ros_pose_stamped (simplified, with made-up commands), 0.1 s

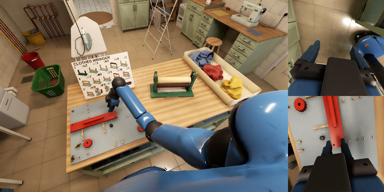R 576 38 940, 0 42 -91, 100 -1 0, 30. L 321 669 842, 0 0 -100, 0 -100 0, 94. Base. Head -21 52. Camera 100 -26 1624, 57 -21 -79, -35 -94 0
right_pose: {position: {x: 0.5762, y: 0.0379, z: 0.9404}, orientation: {x: -0.692, y: -0.688, z: -0.153, w: 0.153}}
right_gripper: {position: 0.0295}
left_pose: {position: {x: 0.3215, y: 0.6693, z: 0.8424}, orientation: {x: 1.000, y: 0.000, z: 0.000, w: 0.000}}
left_gripper: {position: 0.0940}
base: {forward: 0.0000, left: 0.0000, turn_left: 0.000}
head: {pan: -0.358, tilt: 0.915}

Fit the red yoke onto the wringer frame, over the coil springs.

right_pose: {position: {x: 0.5761, y: 0.0456, z: 0.9371}, orientation: {x: -0.692, y: -0.688, z: -0.153, w: 0.153}}
left_pose: {position: {x: 0.3215, y: 0.6694, z: 0.8422}, orientation: {x: 1.000, y: 0.000, z: 0.000, w: 0.000}}
base: {forward: 0.0000, left: 0.0001, turn_left: 0.000}
head: {pan: -0.360, tilt: 0.915}
